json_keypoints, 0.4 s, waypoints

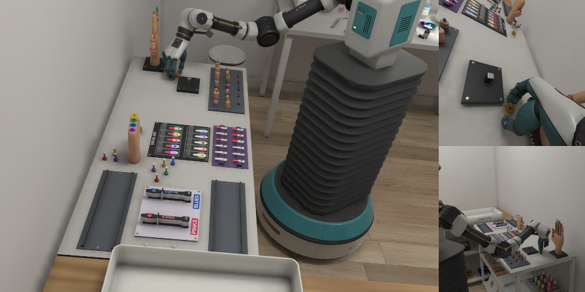R 608 -400 17, 0 0 -100, 89 46 0, 36, tips 15 21 124, 24 72 125, 6 72 125, -10 40 66, -22 39 60. Base. Camera 1303 910 854, -46 -63 -63, -85 51 11
{"arm": {"points": [607.4, -401.0, 137.2, 583.1, -413.3, 17.0, 632.5, -387.5, 17.3], "thumb": [15.2, 21.3, 124.2], "index": [23.7, 72.0, 125.3], "middle": [6.1, 72.0, 125.3], "ring": [-10.1, 40.2, 66.2], "little": [-21.7, 39.0, 60.0]}, "base": [0.0, 0.0, 0.000]}

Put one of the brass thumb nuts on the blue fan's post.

{"arm": {"points": [607.4, -400.9, 137.0, 590.0, -409.7, 17.0, 625.5, -391.1, 17.1], "thumb": [15.3, 28.6, 124.2], "index": [23.7, 62.9, 125.3], "middle": [6.1, 62.8, 125.4], "ring": [-10.1, 40.2, 66.3], "little": [-21.5, 39.0, 60.1]}, "base": [0.1, 0.1, 0.000]}
